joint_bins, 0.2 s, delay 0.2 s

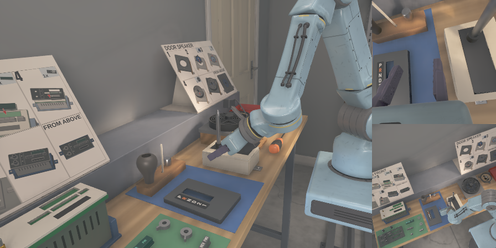R joints -47 22 16 130 -109 59 -53, 391 319 87, 79 -3 -62, -3 -100 0, 56. Torso joints 501. Base. Camera 119 919 379, 52 -80 -31, -85 -52 -7

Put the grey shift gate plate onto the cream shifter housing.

115 145 128 103 135 142 116 197 128 128 128 128
